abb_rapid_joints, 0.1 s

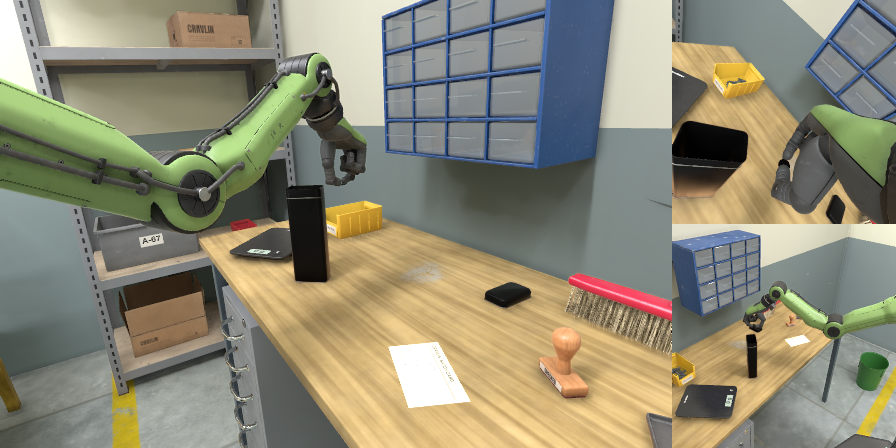R joints 55 1 68 -86 2, 722 -169 205, -1 0 -100, 100 -4 -1, 3, tips 18 33 106, 18 58 108, 7 45 64, -10 42 57. Torso joints 660. Camera 105 -591 352, 78 56 -28, 57 -82 -7
MoveAbsJ [54.9,1.3,68.1,-86.5,1.7], vmax, fine, tool0;
g_MoveTo 3.0;
Set_thumb [17.6,33.3,106.4];
Set_index [18.3,58.1,107.9];
Set_middle [6.8,44.6,63.9];
Set_ring [-9.9,42.0,57.4];
Set_torso [659.9];

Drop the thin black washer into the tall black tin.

MoveAbsJ [55.7,-2.9,70.0,-88.8,-2.6], vmax, fine, tool0;
g_MoveTo 0.0;
Set_thumb [17.6,37.4,104.2];
Set_index [18.9,53.3,105.6];
Set_middle [6.8,44.7,63.9];
Set_ring [-9.9,41.3,58.2];
